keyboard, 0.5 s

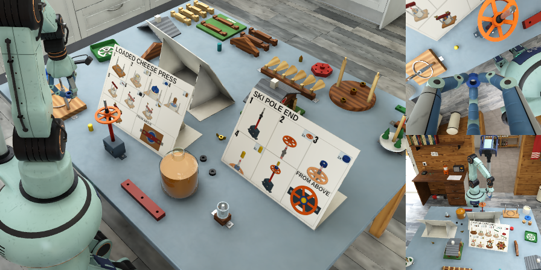R -461 905 1138, 0 100 0, -27 0 -96, 21, tips 0 -19 146, 16 9 146, -16 9 146. Base. Camera 1169, 0 70 72, 100 0 0

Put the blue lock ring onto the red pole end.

> d89 r37 s19 e11 x15
